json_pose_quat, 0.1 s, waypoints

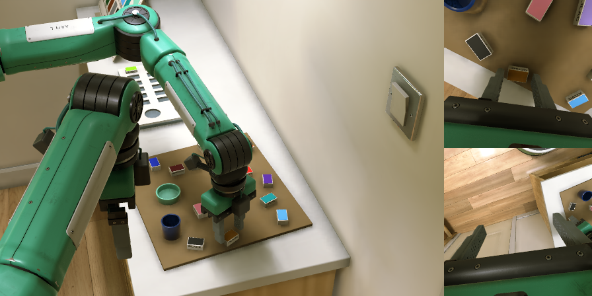R 438 -246 327, 0 0 -100, 0 100 0, 110. L 627 -6 37, 1 0 -100, 81 59 1, 45. Camera 505 -909 974, 9 78 -62, 99 -13 -1
{"right": {"position": [0.438, -0.246, 0.327], "rotation": [0.001, 0.000, -1.000, 0.000], "gripper": 0.110}, "left": {"position": [0.627, -0.006, 0.037], "rotation": [0.004, 0.454, 0.891, 0.002], "gripper": 0.045}}

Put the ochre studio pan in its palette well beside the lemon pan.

{"left": {"position": [0.627, -0.007, 0.028], "rotation": [0.003, 0.455, 0.891, 0.003]}}
